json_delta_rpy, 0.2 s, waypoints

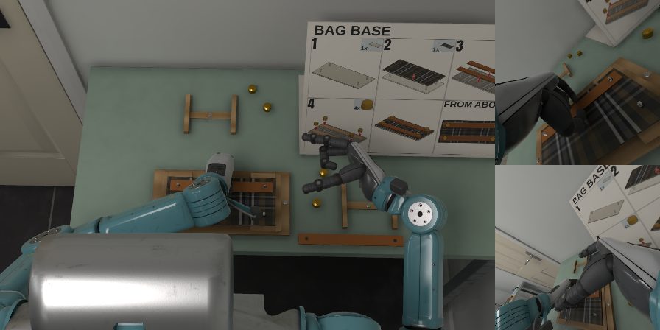R 432 -214 185, -1 100 -8, 97 -1 -24, 70, tips 15 -11 123, 16 104 124, 6 44 74. L 444 -56 18, 0 -2 -100, -100 1 0, 5, tips 18 -30 107, 18 -62 108, 5 -37 69. Base. Camera -52 -124 1310, 39 2 -92, 3 -100 -1

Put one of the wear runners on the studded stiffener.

{"right": {"position": {"x": -14.6, "y": -15.4, "z": -25.0}, "rotation": {"roll": -14.6, "pitch": -8.7, "yaw": 0.2}, "grip": 0.44, "thumb": {"thumb_x": 0.2, "thumb_y": 19.3, "thumb_z": -4.9}, "index": {"index_x": 0.1, "index_y": -21.9, "index_z": -11.0}, "middle": {"middle_x": 0.0, "middle_y": 0.0, "middle_z": -0.1}}, "left": {"position": {"x": 0.0, "y": 0.0, "z": 10.0}, "grip": 0.09, "thumb": {"thumb_x": 0.0, "thumb_y": 3.1, "thumb_z": 0.2}, "index": {"index_x": 0.0, "index_y": -3.2, "index_z": 0.1}, "middle": {"middle_x": 0.0, "middle_y": 0.1, "middle_z": 0.0}}, "base": {"forward": -0.3, "left": -0.5, "turn_left": 0.0}}
